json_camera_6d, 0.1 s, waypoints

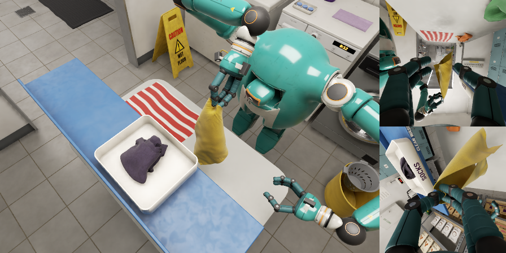R 77 -70 690, -40 86 30, 70 7 71, 0, tips 0 -4 144, 12 1 146, -12 4 147. L 283 211 809, -72 -36 59, -66 62 -43, 45, tips 0 31 146, 12 -30 147, -12 -30 147. Base. Camera 1809, 2 -55 -83
{"right": {"position": [0.077, -0.070, 0.690], "rotation": [-0.594, -0.498, 0.631, 0.697, 0.074, 0.714], "gripper": 0.000, "thumb": [0.000, -0.004, 0.144], "index": [0.012, 0.001, 0.146], "middle": [-0.012, 0.004, 0.147]}, "left": {"position": [0.283, 0.211, 0.809], "rotation": [0.212, 0.702, 0.680, -0.659, 0.617, -0.430], "gripper": 0.045, "thumb": [0.000, 0.031, 0.146], "index": [0.012, -0.030, 0.147], "middle": [-0.012, -0.030, 0.147]}, "base": [0.000, 0.000, 0.000]}

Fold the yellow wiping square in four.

{"right": {"position": [0.072, -0.067, 0.692], "rotation": [-0.512, -0.544, 0.665, 0.728, 0.136, 0.672], "gripper": 0.000, "thumb": [0.000, 0.024, 0.124], "index": [0.012, -0.022, 0.131], "middle": [-0.012, -0.021, 0.132]}, "left": {"position": [0.273, 0.200, 0.813], "rotation": [0.212, 0.703, 0.679, -0.663, 0.614, -0.428], "gripper": 0.032, "thumb": [0.000, 0.026, 0.145], "index": [0.012, -0.027, 0.146], "middle": [-0.012, -0.027, 0.146]}, "base": [0.000, 0.000, 0.000]}
